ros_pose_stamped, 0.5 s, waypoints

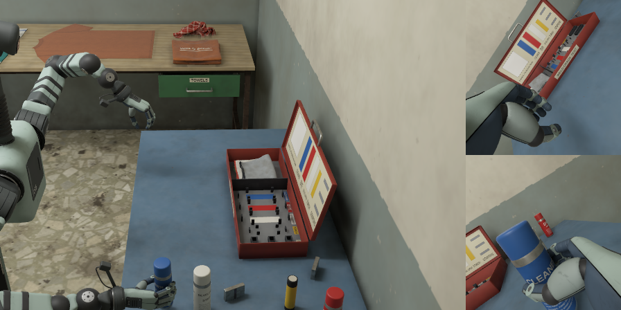R 513 -344 103, 64 76 -13, 76 -65 0, 34, tips 13 15 104, 17 61 105, 3 62 106, -10 64 102. L 425 297 225, 9 -2 -100, -98 17 -9, 23, tips 13 -21 104, 18 -57 105, 3 -57 105, -11 -57 103. Base. Camera 573 -1405 1132, 9 85 -52, 100 -8 3
right_pose: {position: {x: 0.5134, y: -0.3436, z: 0.1034}, orientation: {x: -0.683, y: -0.316, z: -0.598, w: 0.278}}
right_gripper: {position: 0.0342}
right_thumb: {thumb_x: 0.0130, thumb_y: 0.0147, thumb_z: 0.1043}
right_index: {index_x: 0.0174, index_y: 0.0610, index_z: 0.1055}
right_middle: {middle_x: 0.0034, middle_y: 0.0622, middle_z: 0.1056}
right_ring: {ring_x: -0.0104, ring_y: 0.0640, ring_z: 0.1025}
left_pose: {position: {x: 0.4254, y: 0.2975, z: 0.2249}, orientation: {x: -0.642, y: 0.765, z: -0.036, w: 0.030}}
left_gripper: {position: 0.0229}
left_thumb: {thumb_x: 0.0125, thumb_y: -0.0215, thumb_z: 0.1042}
left_index: {index_x: 0.0175, index_y: -0.0567, index_z: 0.1053}
left_middle: {middle_x: 0.0034, middle_y: -0.0572, middle_z: 0.1053}
left_ring: {ring_x: -0.0107, ring_y: -0.0575, ring_z: 0.1026}
base: {forward: 0.0000, left: 0.0000, turn_left: 0.000}

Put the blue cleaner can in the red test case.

right_pose: {position: {x: 0.5159, y: -0.3137, z: 0.1534}, orientation: {x: -0.652, y: -0.405, z: -0.588, w: 0.255}}
right_gripper: {position: 0.0196}
right_thumb: {thumb_x: 0.0139, thumb_y: 0.0377, thumb_z: 0.0993}
right_index: {index_x: 0.0169, index_y: 0.0478, index_z: 0.1024}
right_middle: {middle_x: 0.0037, middle_y: 0.0542, middle_z: 0.1034}
right_ring: {ring_x: -0.0098, ring_y: 0.0602, ring_z: 0.1019}
left_pose: {position: {x: 0.4257, y: 0.2981, z: 0.2247}, orientation: {x: -0.642, y: 0.765, z: -0.036, w: 0.030}}
left_thumb: {thumb_x: 0.0125, thumb_y: -0.0216, thumb_z: 0.1042}
left_index: {index_x: 0.0177, index_y: -0.0575, index_z: 0.1054}
left_middle: {middle_x: 0.0037, middle_y: -0.0565, middle_z: 0.1049}
base: {forward: -0.0006, left: -0.0005, turn_left: 0.000}
